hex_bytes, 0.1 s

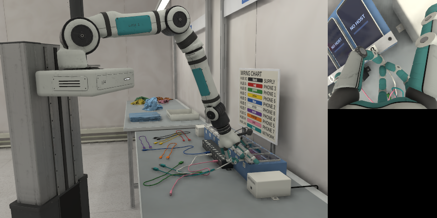R 322 428 1180, 44 90 5, -89 44 -11, 14, tips 0 -14 133, 113 -37 129, 8 13 133, -9 13 133, -112 -37 130. Base. Camera 1366, 0 16 99, 100 3 0

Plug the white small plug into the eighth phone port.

7F97DD7FF800800800FFF80080080080080080080080080080A7F07FD800800800800800800
